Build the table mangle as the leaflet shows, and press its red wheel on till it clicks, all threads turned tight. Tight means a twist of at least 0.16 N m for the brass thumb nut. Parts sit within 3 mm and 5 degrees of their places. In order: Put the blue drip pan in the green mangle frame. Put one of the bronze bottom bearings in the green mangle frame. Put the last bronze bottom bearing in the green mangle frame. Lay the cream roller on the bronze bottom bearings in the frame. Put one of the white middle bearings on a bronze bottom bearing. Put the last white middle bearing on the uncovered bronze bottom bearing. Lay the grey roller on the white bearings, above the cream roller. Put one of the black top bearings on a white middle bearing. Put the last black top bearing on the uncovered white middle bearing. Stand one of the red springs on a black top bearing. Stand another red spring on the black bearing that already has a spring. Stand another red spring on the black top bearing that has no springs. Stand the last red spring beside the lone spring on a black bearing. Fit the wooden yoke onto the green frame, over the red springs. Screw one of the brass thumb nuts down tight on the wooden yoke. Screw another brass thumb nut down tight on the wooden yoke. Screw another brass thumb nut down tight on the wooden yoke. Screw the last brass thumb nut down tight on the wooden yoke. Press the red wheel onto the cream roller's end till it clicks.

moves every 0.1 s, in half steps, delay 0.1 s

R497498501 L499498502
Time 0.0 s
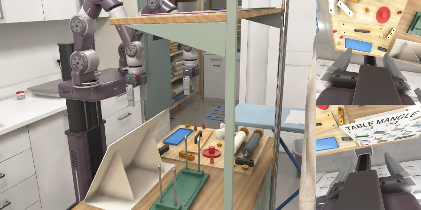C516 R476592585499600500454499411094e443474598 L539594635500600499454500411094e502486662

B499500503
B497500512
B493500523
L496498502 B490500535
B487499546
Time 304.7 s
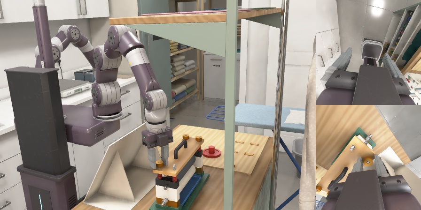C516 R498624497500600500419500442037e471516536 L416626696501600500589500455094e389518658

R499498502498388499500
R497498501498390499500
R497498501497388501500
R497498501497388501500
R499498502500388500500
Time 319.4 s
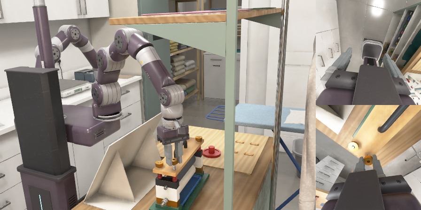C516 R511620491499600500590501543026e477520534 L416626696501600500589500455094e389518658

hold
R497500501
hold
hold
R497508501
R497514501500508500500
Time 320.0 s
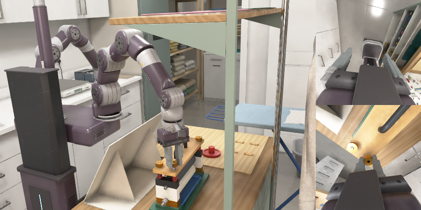C516 R511622491499600500590501543025e477520534 L416626696501600500589500455094e389518658

R498510499500548500500
R497502501500588500500
R497502501500608500500
R497502501500612500500
R497502501500612500500
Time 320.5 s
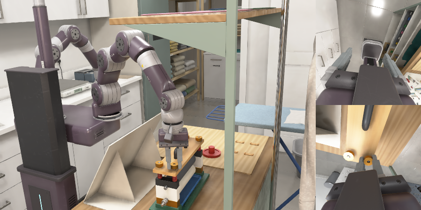C516 R511623491499600500600501490025e478521533 L416626696501600500589500455094e389518658

R497502501500612500500
R498502499500612500500
R498502499500612500500
R498502499500612500500
R498502499500614500500
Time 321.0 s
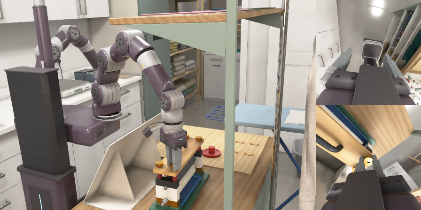C516 R511624491499600500542500409025e478521533 L416626696501600500589500455094e389518658

R498502499500614500500
R498502499501614498500
R498502499501612498500
R498502499500612500500
R498502499500610500500
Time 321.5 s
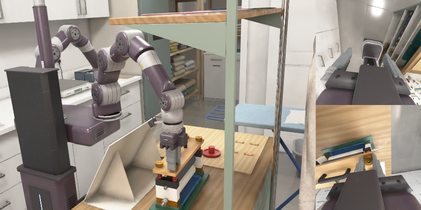C516 R511624492499600500442499419025e478521533 L416626696501600500589500455094e389518658

R498502499501612498500
R499502497501614498500
R499502497500612500500
R498502499501612498500
R497502498501614498500
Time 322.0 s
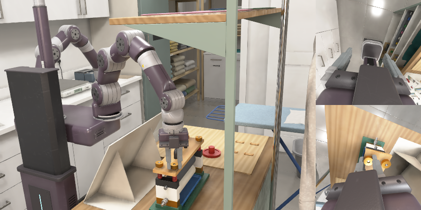C516 R511624492499600500400499508025e478521533 L416626696501600500589500455094e389518658

R497502498500612500500
R497500498500612500500
R497500498500612500500
R497500498500614500500
R497500498500614500500
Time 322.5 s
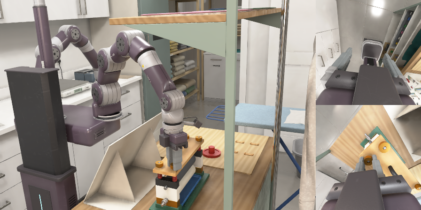C516 R511624492499600500457499590025e478521533 L416626696500600500589500455094e389518658

R497500498500612500500
R497500498500612500500
R496500500500606500500
R496500500500568500500
R496500500500526500512
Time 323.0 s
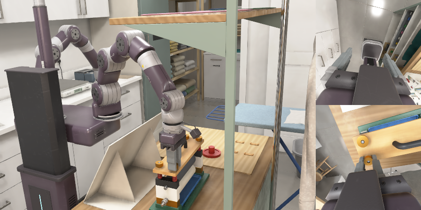C516 R511624491499600500555500583025e478521533 L416626696500600500589500455094e389518658

hold
hold
hold
hold
R499500502
R499502502499492497500
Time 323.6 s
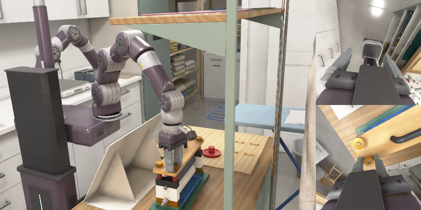C516 R511624491499600500564500577037e478521533 L416626696501600500589500455094e389518658

R497502501499452497500
R497498501498412499500
R497498501498394499500
R499498502498388499500
R497498501497386501500
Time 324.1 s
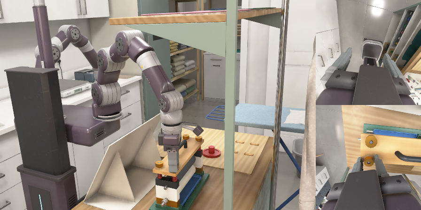C516 R511625491501600500505500600037e478521533 L416626696501600500589500455094e389518658

R497498501497388501500
R497498501500388500500
R499498502500390500500
R499498502497388501500
R497498501497388501500
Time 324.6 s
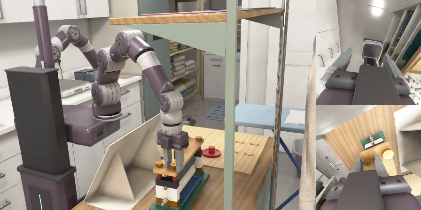C516 R511624491500600500416500554037e478521533 L416626696501600500589500455094e389518658

R497498501500390500500
R498498499500388500500
R498500499497386501500
R497500501497388501500
R499498502500388500500
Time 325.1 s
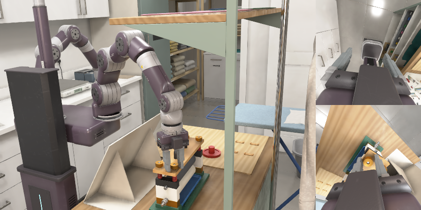C516 R511625491500600500411500454037e478521533 L416626696501600500589500455094e389518658

R499496502500388500500
R497498501497388501500
R497498501497390501500
R497498501498390499500
R499498502498388499500
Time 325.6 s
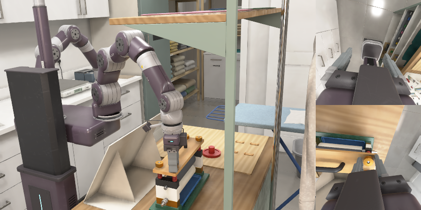C516 R511624491500600500496500400037e478521533 L416626696501600500589500455094e389518658

R499498502497388501500
R498498499497388501500
R498498499499388502500
R497498501500390500500
R499498502498388499500
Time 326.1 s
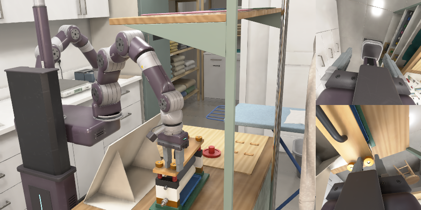C516 R511624491500600500584500446037e478522533 L416626696501600500589500455094e389518658

R497498501498390499500
R497498501497388501500
R497498501497394501500
R499498502500434500500
hold
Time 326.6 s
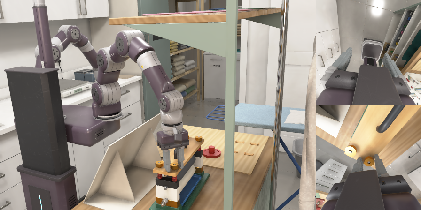C516 R511624491500600500591500541037e478521533 L416626696501600500589500455094e389518658

hold
R498498499500500500463
hold
hold
hold
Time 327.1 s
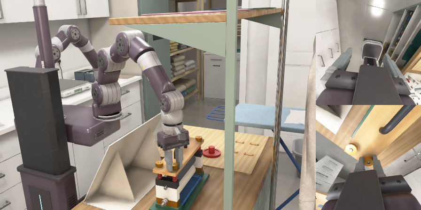C516 R511624491500600500590500545027e478522533 L416626696501600500589500455094e389518658

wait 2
R497498501500548500500
R497498501500594500500
R497498501501610498500
R497498501501610498500
R497498501501612498500
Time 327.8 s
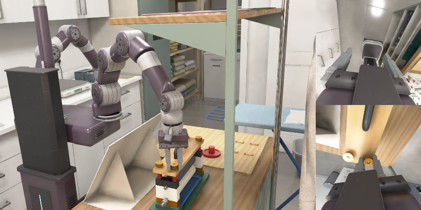C516 R511624491500600500600500491027e478521533 L416626696501600500589500455094e389518658

R497498501503612499500
R497498501503612499500
R497498501501612498500
R497498501501610498500
R497498501503612499500
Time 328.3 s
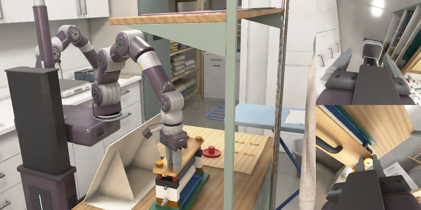C516 R511625491500600499542499409027e478521533 L416626696501600500589500455094e389518658

R497498501503612499500
R497498501503610499500
R497498501503612499500
R497498501503612499500
R497498501503612499500
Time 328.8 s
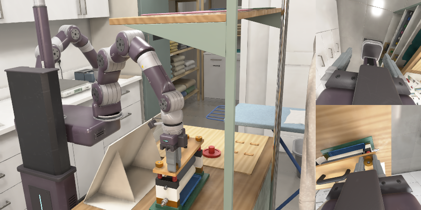C516 R511625491500600499442499418027e478521533 L416626696500600500589500455094e389518658

R497498501502612497500
R497498501502612497500
R497498501501612498500
R497498501501610498500
R497498501502610497500
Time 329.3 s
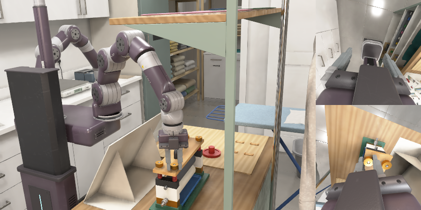C516 R511625491499600499400500510027e478521533 L416626696500600500589500455094e389518658

R497498501502612497500
R496498500501612498500
R496498500501610498500
R496498500501612498500
R496496500503614499500
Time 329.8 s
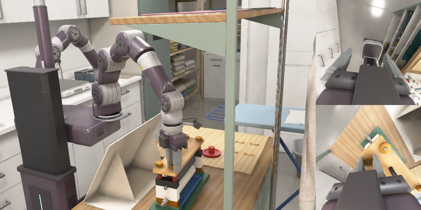C516 R511625491500600500457500590027e478521533 L416626696500600500589500455094e389518658

R496496500503612499500
R496496500502612501500
R497496501502602501500
R497496501501564498500
R497496501501524498510
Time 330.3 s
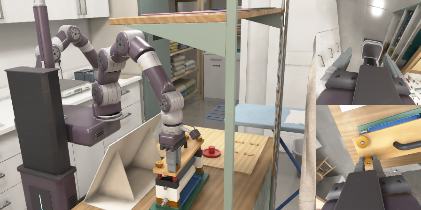C516 R511625491500600500555500583027e478521533 L416626696500600500589500455094e389518658

hold
R497498501500492500500
R497500501500454500500
R499500502500412500500
R497498501498392499500
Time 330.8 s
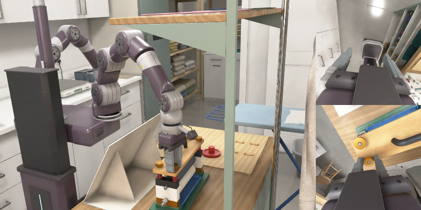C516 R511625491500600500553500585037e478521533 L416626696501600500589500455094e389518658

R497498501497388501500
R497498501497388501500
R499498502500388500500
R500498500500388500500
R498498499498390499500
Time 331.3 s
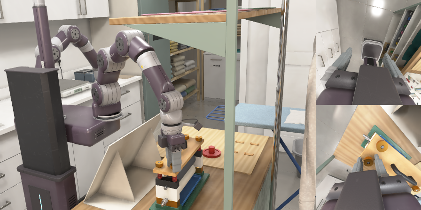C516 R511625492500600500453500588037e478521533 L416626696501600500589500455094e389518658

R497498501498390499500
R497498501497388501500
R497498501497388501500
R499498502499388502500
R499498502499388502500
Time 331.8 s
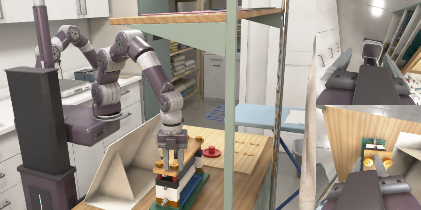C516 R511625491500600499400500504037e478521533 L416626696501600500589500455094e389518658

R497498501500388500500
R497498501500388500500
R497498501498388499500
R497498501498388499500
R497498501497388501500
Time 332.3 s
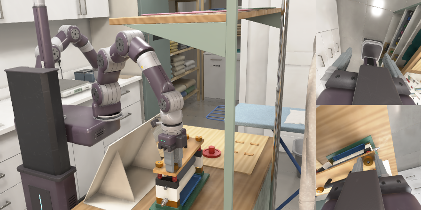C516 R511625491500600500446500416037e478521533 L416626696501600500589500455094e389518658

R500498500497388501500
R500498500497390501500
R497498501498388499500
R497498501500388500500
R497498501499388502500
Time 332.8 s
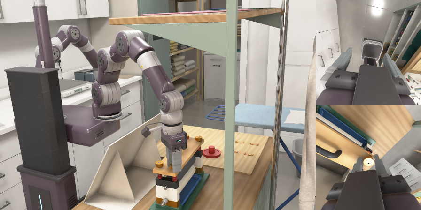C516 R511625491500600500546500411037e478521533 L416626696501600500589500455094e389518658

R499498502497388501500
R499498502498388499500
R497498501498388499500
R498498499498388499500
R498498499498398499500
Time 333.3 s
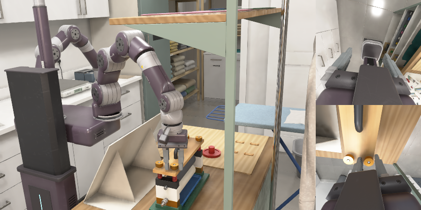C516 R511625492500600500600500496037e478521533 L416626696501600500589500455094e389518658

R497498501500436500500
R497498501500476500500
hold
R499498502500500500463
hold
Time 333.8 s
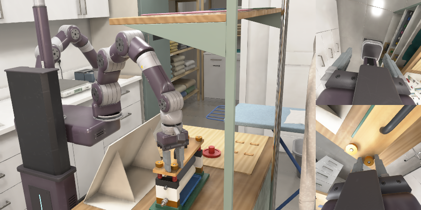C516 R511625491500600500590500544037e478522533 L416626696501600500589500455094e389518658

hold
hold
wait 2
R497498501500548500500
R497498501500594500500
R497498501500610500500
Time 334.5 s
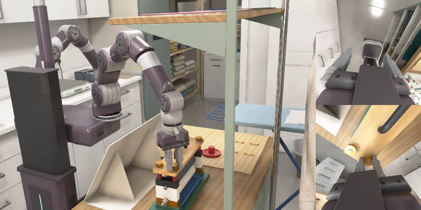C516 R511625491500600500595500532025e478521533 L416626696501600500589500455094e389518658

R497498501503612499500
R497498501503612499500
R497498501503612499500
R497498501503612499500
R497498501503610499500
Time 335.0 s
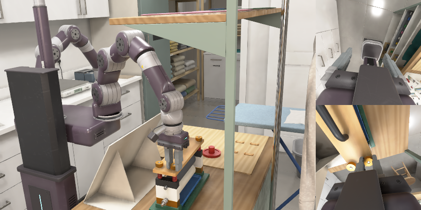C516 R511625491500600499575500434025e478521533 L416626696501600500589500455094e389518658

R497498501503610499500
R497498501503612499500
R497498501503612499500
R497498501503612499500
R497498501504612498500
